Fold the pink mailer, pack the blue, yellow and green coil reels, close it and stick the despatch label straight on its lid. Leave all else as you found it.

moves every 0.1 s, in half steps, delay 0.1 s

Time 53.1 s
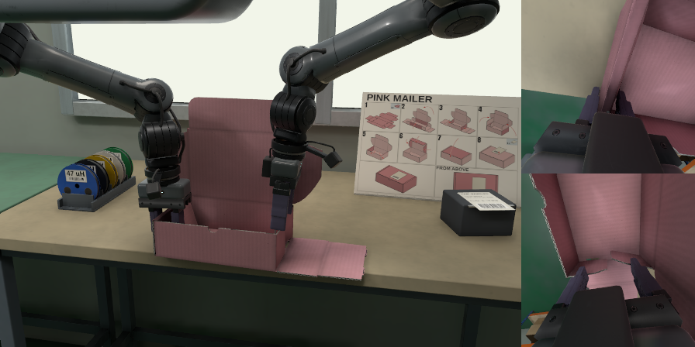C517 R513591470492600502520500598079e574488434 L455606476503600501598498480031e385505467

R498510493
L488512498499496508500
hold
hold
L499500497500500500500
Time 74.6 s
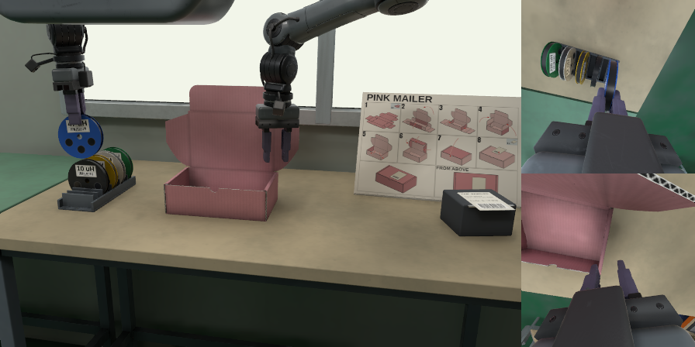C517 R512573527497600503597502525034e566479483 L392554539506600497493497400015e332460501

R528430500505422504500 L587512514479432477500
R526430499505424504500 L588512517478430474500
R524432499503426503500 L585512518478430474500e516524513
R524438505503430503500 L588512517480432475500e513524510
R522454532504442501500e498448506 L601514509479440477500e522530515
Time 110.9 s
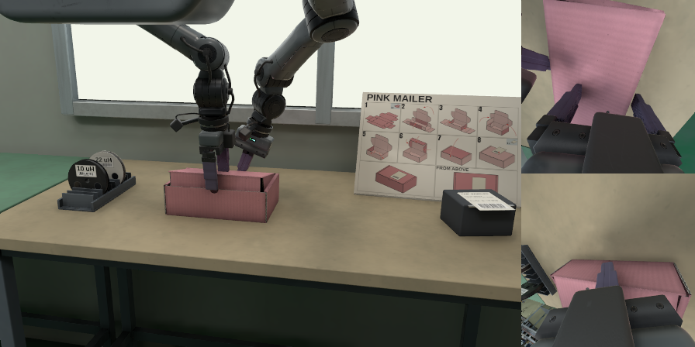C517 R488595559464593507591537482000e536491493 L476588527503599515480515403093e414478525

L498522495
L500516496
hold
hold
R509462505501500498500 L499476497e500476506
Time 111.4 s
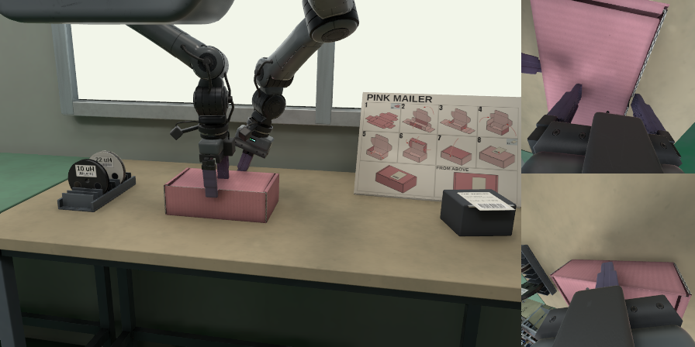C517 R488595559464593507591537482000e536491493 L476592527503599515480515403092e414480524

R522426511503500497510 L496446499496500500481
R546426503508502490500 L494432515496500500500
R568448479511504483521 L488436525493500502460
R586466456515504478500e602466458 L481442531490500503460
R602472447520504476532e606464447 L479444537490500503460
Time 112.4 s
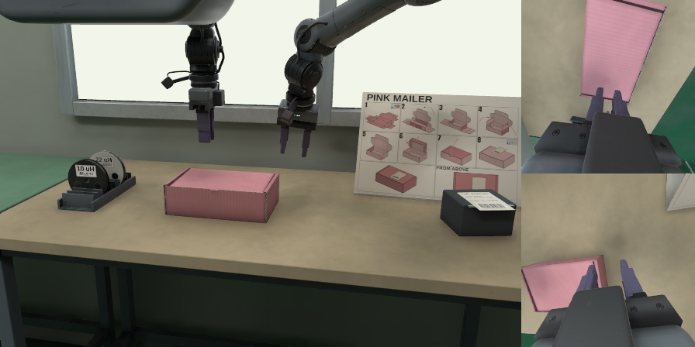C517 R529573541499594534598508482050e581473470 L468563541501600502480502402005e402459529

R605488434517484468500e561480414 L495490507
R602496430515472467500e554482405 L501500498499500502500
R598504429513464466504
R597508428512460464500
R595508427512458464500
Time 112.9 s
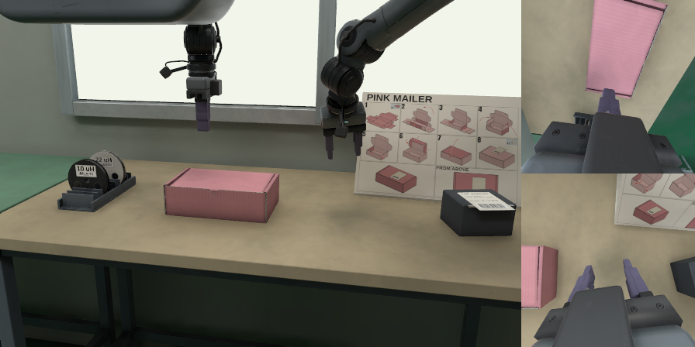C517 R557571523516585551598480504054e597469442 L467560543500600500480500402000e402458529

R593506427512456464500
R595506427512456464503
R593506427514456465500e501496376
R595506427514456465500e494494393
R595506427512456464500
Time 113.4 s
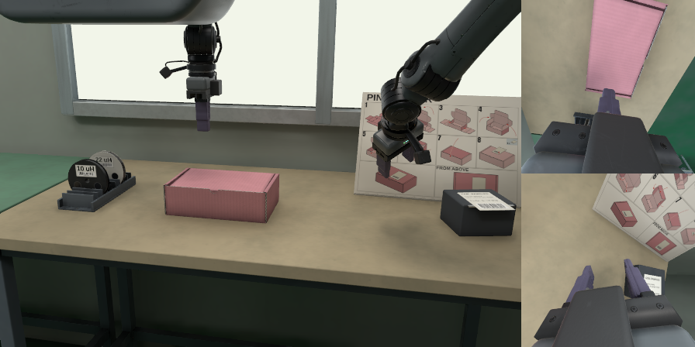C517 R583573503519572567577447536057e600467408 L466560543500600500480500402000e402458529

R593504431512456464503
R592504428514458465500 L499500502
R591506426514458465500
R591506426512458464500
R590506428512458464503
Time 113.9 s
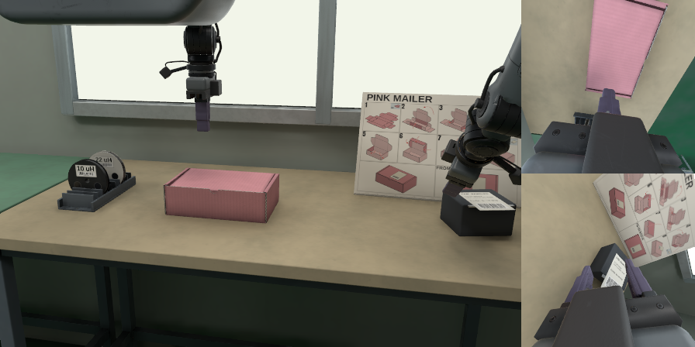C517 R609574483511558581536422551060e599464398 L466560543500600500480500402000e402458529

R583508436510460468500
R568512451511466472500e500548539
R543518489507478481500e499554536
R521526517504488489500
R508518523
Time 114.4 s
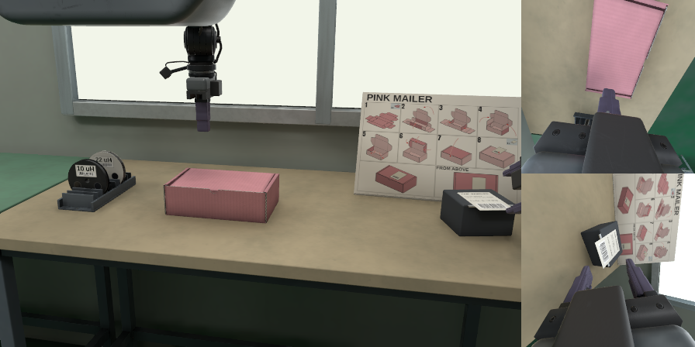C517 R627578472498550587500413550063e599475407 L466560543500600500480500402000e402458529

R502506511
hold
hold
R499520530500500500500
R496538554500498500500
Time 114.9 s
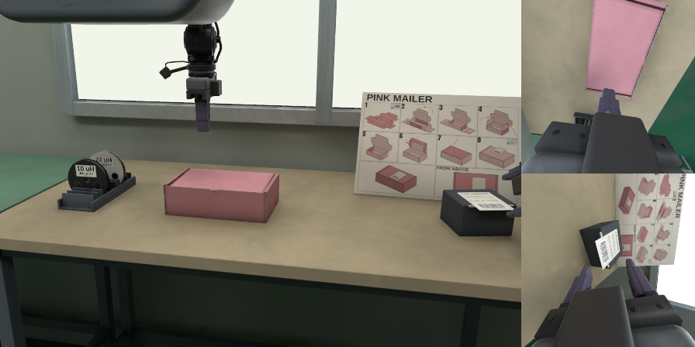C517 R627579475499549587499413549063e599476408 L466560543500600500480500402000e402458529

R493540562
R499530547
R501516526
hold
hold
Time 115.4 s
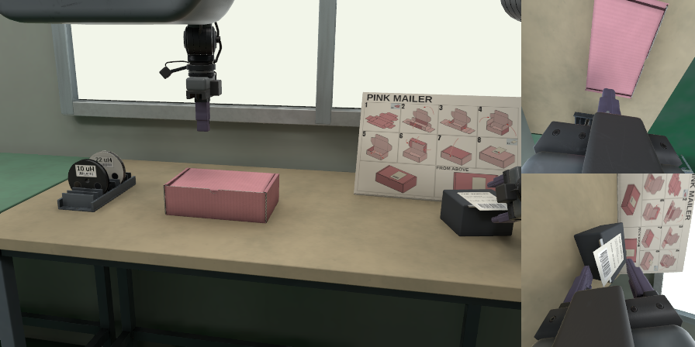C517 R626587487498549587498413549063e596486416 L466560543500600500480500402000e402458529

R501498498500500500460
R500500500500500500460
R500500500500500500460
hold
hold
R500500500500500500460
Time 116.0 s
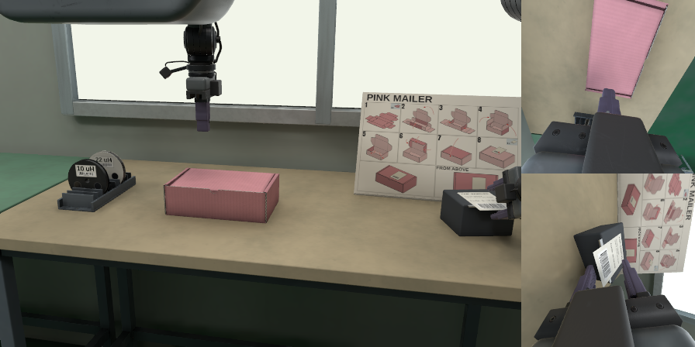C517 R627587487498549587498413549035e596486416 L466560543500600500480500402000e402458529

R500500500500500500465
hold
hold
hold
hold
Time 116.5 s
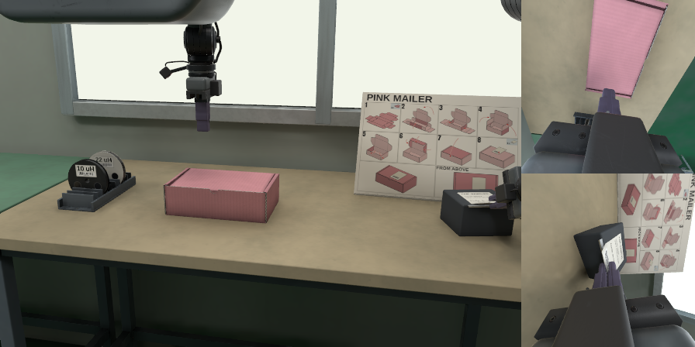C517 R627587487498549587498413549001e596486416 L466560543500600500480500402000e402458529

hold
hold
hold
R501484503
R501466509
R501454513
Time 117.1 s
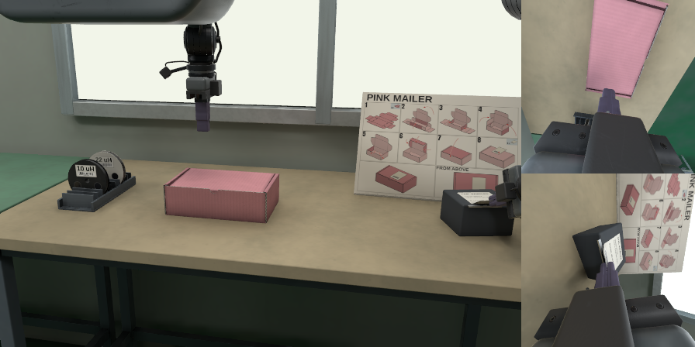C517 R627586487498549587498413549000e597484415 L466560543500600500480500402000e402458529

R500454511
R500454504
R498452499
R493446495
R482446491
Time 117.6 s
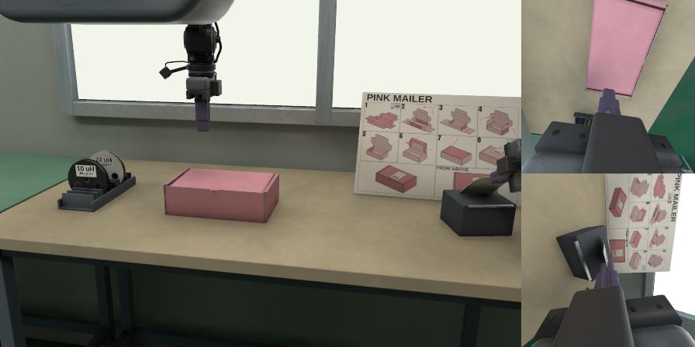C517 R626571489498549587498413549000e599469405 L466560543500600500480500402000e402458529

R454462502500502500500
R426484519500504500500
R402496531500504500500
R390498535500504500500
R386500533499506502500
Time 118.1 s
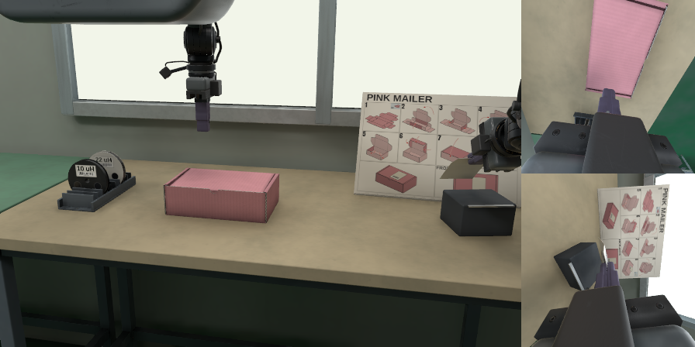C517 R608565493501550587500413550000e599463399 L466560543500600500480500402000e402458529

R386500535499506502500
R385500537500506500500
R385500537502504501500
R385500537502504501500
R386500535500506500500e500550562
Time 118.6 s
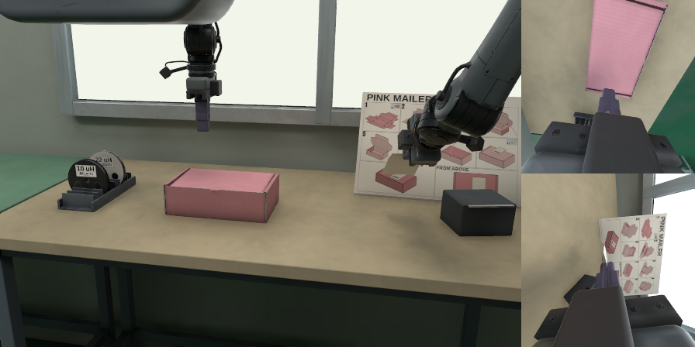C517 R580564501505549587503413549000e600468405 L466560543500600500480500402000e402458529

R385500537500506500500e495556573
R387498538500506500500e487566579
R386502535500506500500e476576583
R386500535500506500500e464584587
R386500535500506500500e449592587
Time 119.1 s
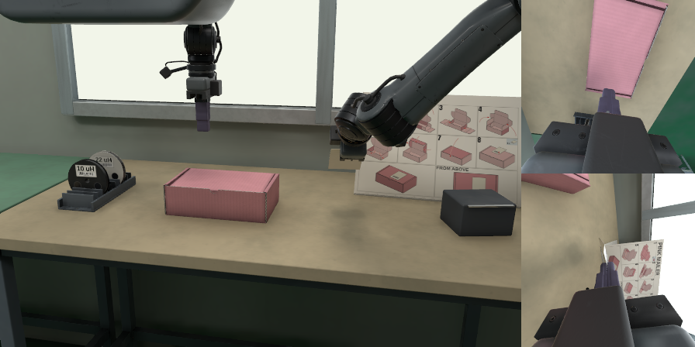C517 R548564511509550586505413549000e597485424 L466560543500600500480500402000e402458529

R386500535500506500500e434596586
R383500536500506500500e416606566
R383500536502506501500e399620534
R386500535500506500500e384624506
R386500533501506498500e366618491 L503502499
